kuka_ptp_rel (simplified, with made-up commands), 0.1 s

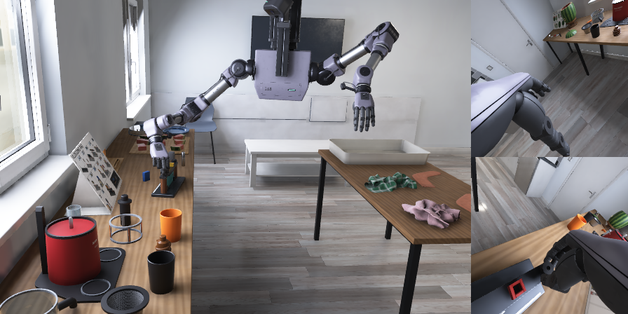R joints 10 46 82 70 -69 -47, 483 -506 120, -2 -1 -100, 80 61 -3, 19, tips 14 29 124, 22 64 126, 5 64 125, -11 40 63, -27 38 57. L joints -25 133 126 52 -26 87, 517 347 406, 0 0 -100, -100 0 0, 96, tips 15 12 123, 26 -105 124, 5 -106 125, -16 -106 122, -40 -102 103. Torso joints 774. Base. Camera 2255 115 743, -95 -15 -28, -16 99 3

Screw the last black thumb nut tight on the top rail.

R: PTP_REL {A1 -2.48, A2 -1.48, A3 3.27, A4 -10.09, A5 2.51, A6 15.52}
R: GRIP(4.7)
R: SET_thumb({thumb_x 1.1, thumb_y 0.2, thumb_z -0.5})
